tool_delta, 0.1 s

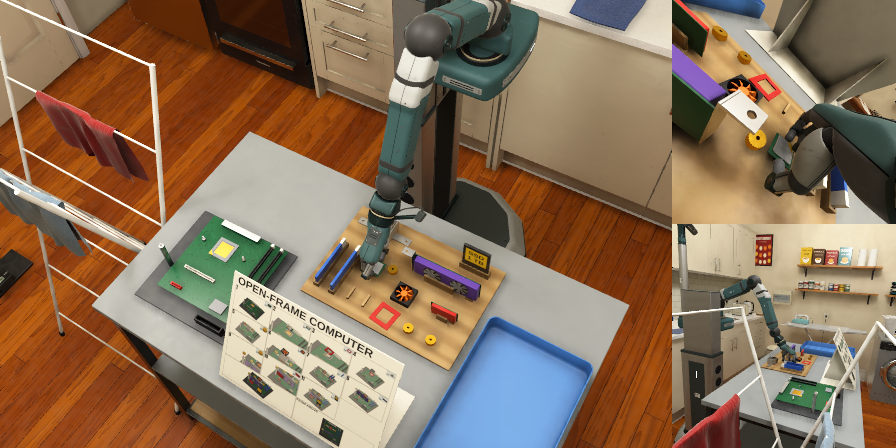R -40 1534 921, 0 100 0, -54 0 -84, 19, tips 17 23 107, 17 71 107, 6 43 75. Base. Camera 1547, -8 82 57, 100 9 0

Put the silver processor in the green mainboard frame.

R500500501500500500495t501505500i499500501m500501499 B500500500
